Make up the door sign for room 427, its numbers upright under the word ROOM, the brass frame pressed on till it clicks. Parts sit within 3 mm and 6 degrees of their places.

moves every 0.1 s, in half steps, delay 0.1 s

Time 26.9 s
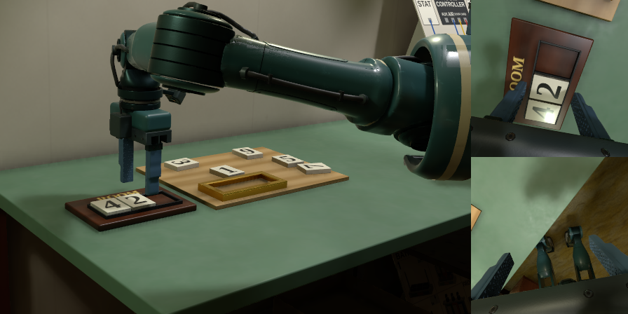C515 R621527546499600500600501500110e688486513 L468583508500600500566500425066e491521437

L582490568500466500500
L586496571500462500500
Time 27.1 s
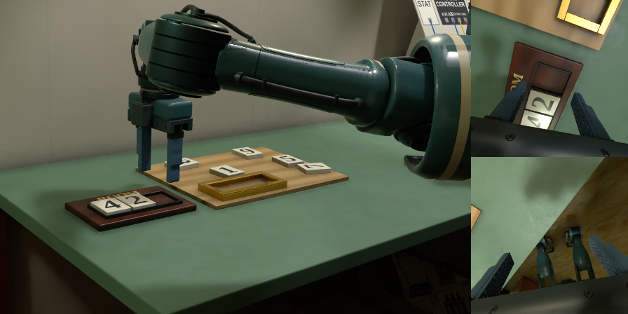C515 R621527546499600500600501500110e688486513 L476580514500600500572500431066e490523441

L585500569500460500500
L586500571500458500500
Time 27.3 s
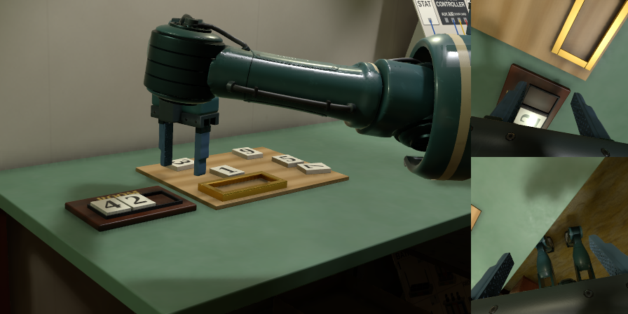C515 R621527546500600500600500500110e688486513 L485580522500600500581500442066e488527448

L586500571500460500500
L586500571502460499500
